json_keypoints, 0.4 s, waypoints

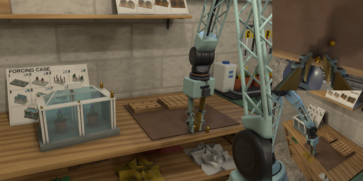R 323 -356 35, 0 0 -100, -56 -83 0, 32. Camera 74 658 550, 47 -83 -32, -87 -49 1
{"arm": {"points": [323.3, -356.4, 155.5, 337.8, -334.8, 35.5, 308.4, -378.1, 35.5]}}

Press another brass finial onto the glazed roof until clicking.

{"arm": {"points": [323.2, -356.8, 156.4, 329.5, -348.8, 36.4, 318.0, -365.6, 36.4]}}
